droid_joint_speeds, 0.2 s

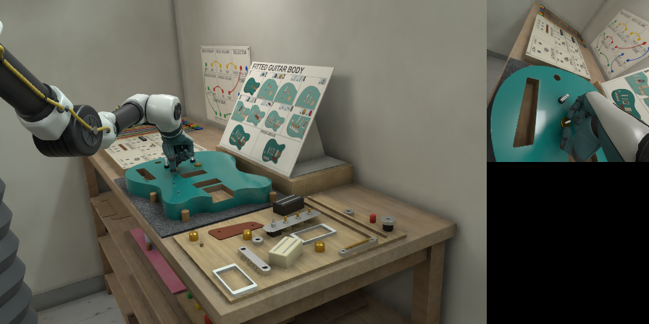R joints 39 1 54 8 -57 -13, 646 -224 892, 0 0 -100, 98 17 0, 6, tips 15 32 107, 18 62 108, 7 45 75, -10 41 67, -21 40 60. Torso joints 457. Base. Camera -461 -683 1272, 93 22 -30, 21 -98 -7

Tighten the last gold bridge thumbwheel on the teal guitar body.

[0.00, 0.00, 0.01, 0.00, 0.00, 0.00, 0.92, -0.001, -0.030, 0.010, -0.010, 0.037, 0.011, 0.000, 0.000, 0.000, 0.000, 0.000, 0.000, 0.000, 0.000, 0.000, 0.000, 0.000, 0.000, 0.00]
